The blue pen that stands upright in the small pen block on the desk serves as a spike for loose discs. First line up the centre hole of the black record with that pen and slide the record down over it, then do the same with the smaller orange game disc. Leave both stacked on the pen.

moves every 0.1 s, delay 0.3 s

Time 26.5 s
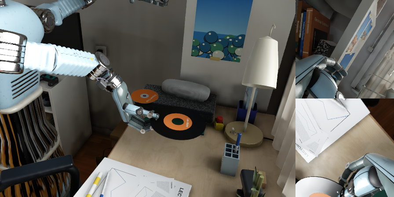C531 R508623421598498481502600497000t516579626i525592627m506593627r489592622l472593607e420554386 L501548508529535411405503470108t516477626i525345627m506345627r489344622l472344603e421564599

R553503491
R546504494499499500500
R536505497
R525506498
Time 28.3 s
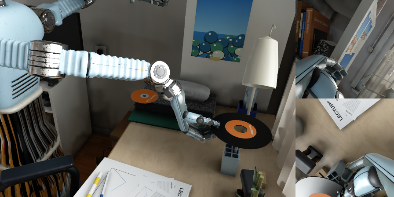C531 R551623410599497486502600496000t516579626i525592627m506593627r489592622l472593607e436568408 L501548508529535411405503470108t516477626i525345627m506345627r489344622l472344603e421564599

R500524501
R499518500
R499516500t501510497i499493498m500497499
R500509500t500503499i500498500m500499500r500499500
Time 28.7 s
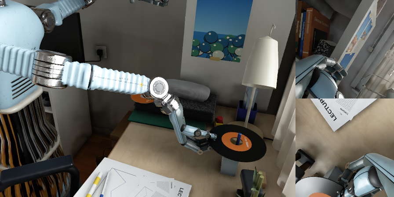C531 R550636411599498487502600497000t516579626i525592627m506593627r489592622l472593607e436576410 L501548508529535411405503470108t516477626i525345627m506345627r489344622l472344603e421564599

Rt500499500i500501500m500501500r500501500l500501500
Rt500497501i500503500m500503500r500503500l500504500
Rt500496500i500505500m500505500r500505500l500506500
Rt500492501i500513500m500512500r500511500l500511501
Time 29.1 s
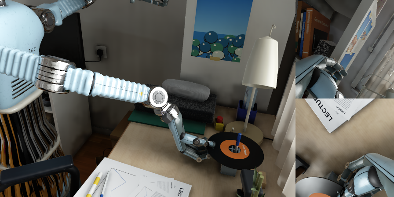C531 R550642411599498487502600497000t515579626i526592628m506593627r489592622l472593607e437580412 L501548508529535411405503470108t516477626i525345627m506345627r489344622l472344603e421564599

Rt501496499i499510500m500509500r500511500l500511500
Rt502504498l500509499
Rt501503499
hold
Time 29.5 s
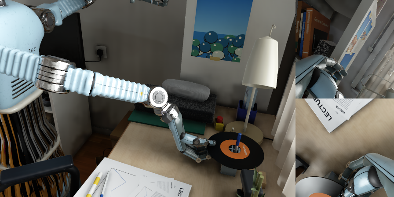C531 R550642411599498487502600497015t515571627i525603628m506602628r489601623l472603607e437580412 L501548508529535411405503470108t516477626i525345627m506345627r489344622l472344603e421564599

Rt499496501
Rt499497500
hold
Rt500500499
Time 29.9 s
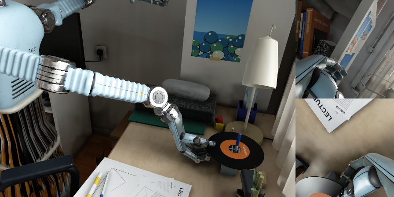C531 R550642411599498487502600497013t517576627i525606628m506605627r489606623l472609606e437580412 L501548508529535411405503470108t516477626i525345627m506345627r489344622l472344603e421564599

hold
R499499499
hold
R500499499
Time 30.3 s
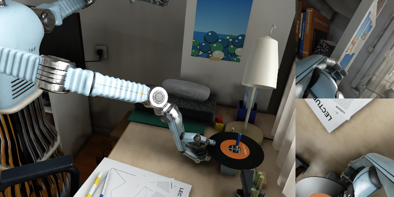C531 R550642411599498487502600497016t516573627i525606628m506605627r489606623l472609606e437580412 L501548508529535411405503470108t516477626i525345627m506345627r489344622l472344603e421564599

hold
hold
R490499502
R479498503
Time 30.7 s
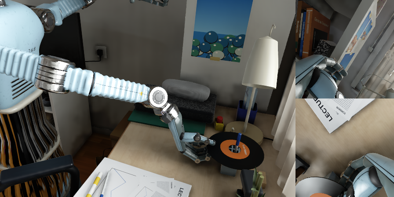C531 R550642411599498487502600497016t516573626i525606628m506605627r489606623l472609606e437580412 L501548508529535411405503470108t516477626i525345627m506345627r489344622l472344603e421564599

R474496504
R472496509500501500500t500498502i500505500m500506500r500505500l500505500
R467494519501502500500t500495501e492479483
R461492529501503500500t500492501m500504500
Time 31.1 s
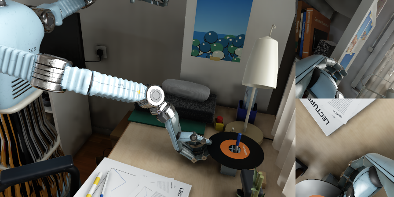C531 R546642412599497487502600497016t516573626i525606628m506605627r489606623l472609606e435576407 L501548508529535411405503470108t516477626i525345627m506345627r489344622l472344603e421564599

R455491535501503501500t500497500
R452493538501504501500t500500499
R450496537500504500500
R449499536500503500500
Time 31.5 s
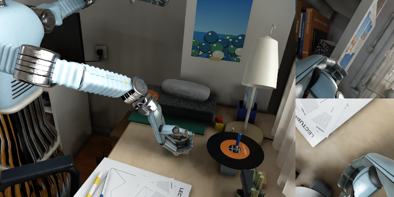C531 R532640419599498484502600498026t516568627i525610628m506610627r489611623l472614606e431567398 L501548508529535411405503470108t516477626i525345627m506345627r489344622l472344603e421564599

R448501535501503500500
R447503535501504500500e506501510
R447504536e510504518
R448503536500503500500
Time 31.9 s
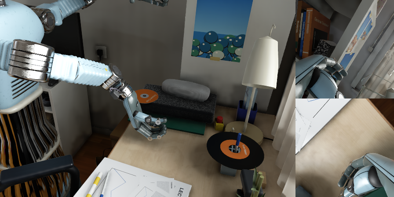C531 R510638435598499479501600498026t516568627i525611628m506610627r489611623l472614606e430564397 L501548508529535411405503470108t516477626i525345627m506345627r489344622l472344603e421564599

R452504540500504501500
R459506546501504501500
R468508554501503500500
R478508558500503500500
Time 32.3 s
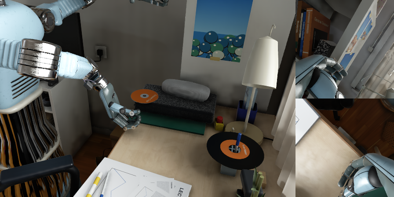C531 R487640450597499475501600499026t516568627i525611628m506610627r489611623l472614606e433566403 L501548508529535411405503470108t516477626i525345627m506345627r489344622l472344603e421564599

R488506556
R496505552501501500500
R503504547501501500500
R508502543
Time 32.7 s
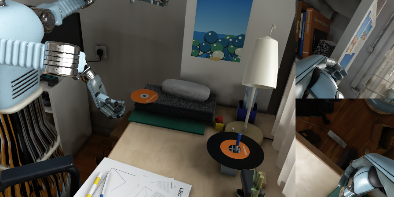C531 R473643472596500470500600500026t516568627i525611628m506610627r489611623l472614606e440574424 L501548508529535411405503470108t516477626i525345627m506345627r489344622l472344603e421564599

R509501537
R508500530
R505500517
hold
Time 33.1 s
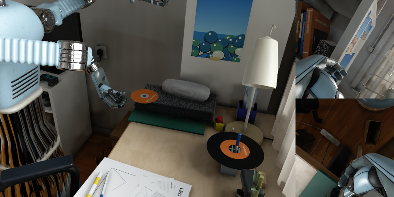C531 R474645493595500468500600500026t516568627i525611628m506610627r489611623l472614606e441579445 L501548508529535411405503470108t516477626i525345627m506345627r489344622l472344603e421564599

hold
hold
R507500497t500502502i500495500m500495500r500495500l500495500
R514500495t500505500
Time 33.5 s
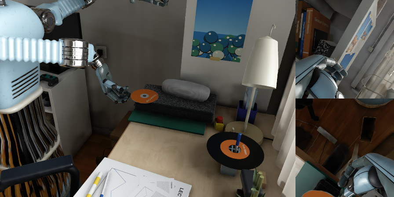C531 R477645502595500468500600500026t516568627i525611628m506610627r489611623l472614606e440580452 L501548508529535411405503470108t516477626i525345627m506345627r489344622l472344603e421564599

R517499494t500503501i500500499m500500499
R515499495t500504497i500499499m500500499
R510499497t500501500m500499500
Rt500498499i500498500
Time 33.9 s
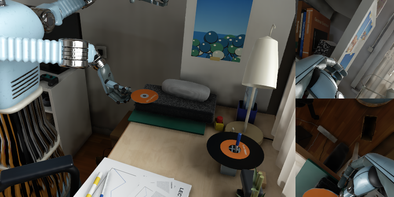C531 R480645501595500469500600500019t516571628i525607628m506606627r489607623l472610606e440580451 L501548508529535411405503470108t516477626i525345627m506345627r489344622l472344603e421564599

Rt500498500
Rt500502499i500496500m500495500r500495500l500495500
Rt500505499
Rt500506499i500496500m500495500r500495500l501495500
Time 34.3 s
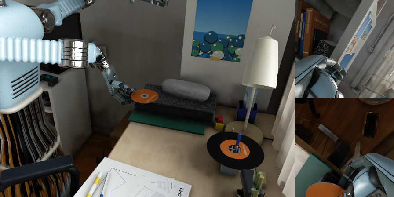C531 R484645499595500469500600500016t516573627i525606627m506606627r489606623l472609606e440580449 L501548508529535411405503470108t516477626i525345627m506345627r489344622l472344603e421564599

Rt500504500i500496500m500495500r500495500l501494500
Rt500498500i500496500m500495500r500495500
Ri500496500m500495500r500495500l500495500
Rt500497500i500496500m500496500r500496500
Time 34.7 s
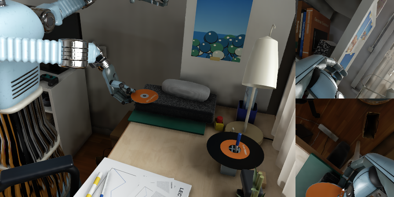C531 R484645499595500469500600500008t516577626i525602627m506601627r489601623l472604606e440580449 L501548508529535411405503470108t516477626i525345627m506345627r489344622l472344603e421564599

Rt500504500i500496500l500498500
Rt500504500i500497500
Rt500503500
Rt500494501i500501500r500496500l500496500
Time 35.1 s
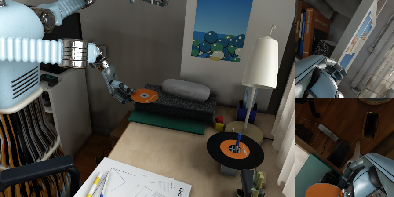C531 R484645499595500469500600500003t516576626i525597627m506595627r489595623l473598606e440580449 L501548508529535411405503470108t516477626i525345627m506345627r489344622l472344603e421564599

Rt500497500i500498499m500499499
Rt500502499i499496499m500498499
Rt501509496i499493499m500497499r500503500l500503500
Ri499492499m500493499r500499500l500499500
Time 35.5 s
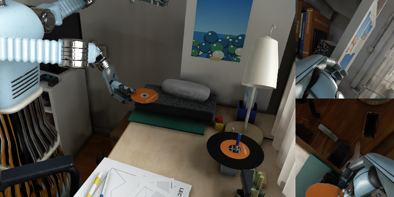C531 R484645499595500469500600500001t516577627i525594627m506594627r489593623l472596606e440580449 L501548508529535411405503470108t516477626i525345627m506345627r489344622l472344603e421564599

Rm500494500r500498499
R499498500
R499491500i499496499r500498499
R500485499
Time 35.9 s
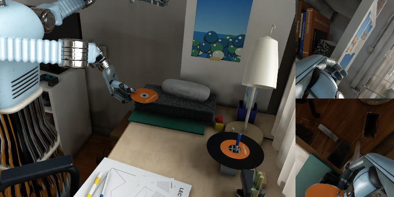C531 R484645499595500469500600500000t516578626i525591627m507591626r489592623l472595606e440580449 L501548508529535411405503470108t516477626i525345627m506345627r489344622l472344603e421564599

R500488500
R500495500
hold
hold
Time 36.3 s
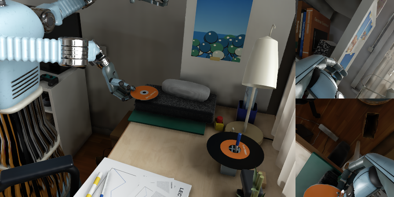C531 R484641499595500469500600500000t516577626i525590627m507590627r489590622l472593606e440578449 L501548508529535411405503470108t516477626i525345627m506345627r489344622l472344603e421564599

R497499487
R493499472500499500500
R489499457500498500500
R489497447e500488451
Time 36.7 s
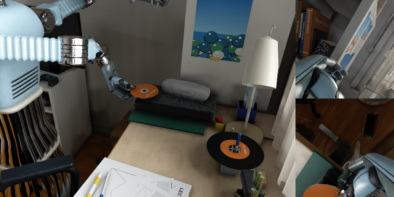C531 R484640499595500469500600500000t516577626i525590627m507590627r489590622l472593606e441577449 L501548508529535411405503470108t516477626i525345627m506345627r489344622l472344603e421564599

R499493442499499500500e497482445
R511489441499498501500
R522486444499498501500
R530483448499498500500
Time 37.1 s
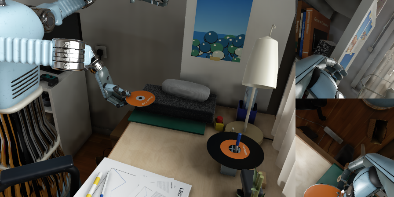C531 R480639476596500472500600500000t516577626i525590627m507590627r489589622l472593606e441572426 L501548508529535411405503470108t516477626i525345627m506345627r489344622l472344603e421564599

R534484451499498500500
R537484452499498501500
R539485452500498501500
R540485454500497500500
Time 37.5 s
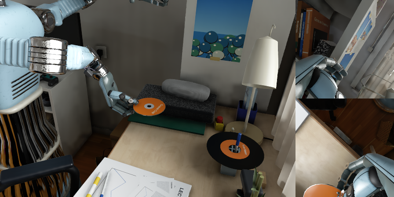C531 R492632453597500476499600499000t516577626i525590627m507590627r489589622l472593606e434564404 L501548508529535411405503470108t516477626i525345627m506345627r489344622l472344603e421564599

R540486454500497500500
R540487454499497500500
R540487456499497500500i498495498m499496498r500500501
R538488458500497500500e496496496
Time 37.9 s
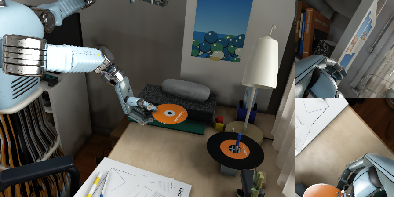C531 R507627436598502479498600499000t516577626i525590627m507590627r489589622l472593606e428560394 L501548508529535411405503470108t516477626i525345627m506345627r489344622l472344603e421564599

R530490466500498500500
R521492476
R511497488499499500500
hold
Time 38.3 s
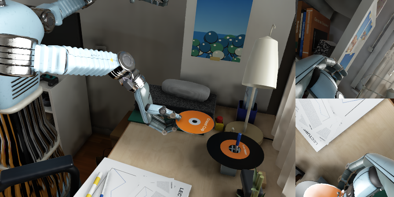C531 R524622417599502483498600498000t516577626i524590627m506589627r489590623l472593606e424558390 L501548508529535411405503470108t516477626i525345627m506345627r489344622l472344603e421564599

hold
R499499500
hold
R500499500 L500501500
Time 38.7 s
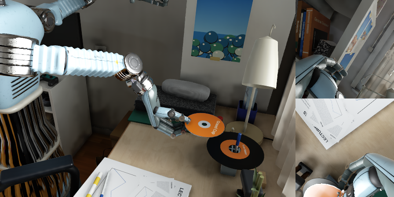C531 R529620412599502484498600498000t516577626i524590627m506589627r489590623l472593606e424558390 L501548508529535411405503470108t516477626i525345627m506345627r489344622l472344603e421564599

Re500500499 L500503500e504509499
L500506500e506515499
Re499504496 L500509499e507518498
R500497500 L499510499e508519497
R499499500e500506495 L500512500e509522498
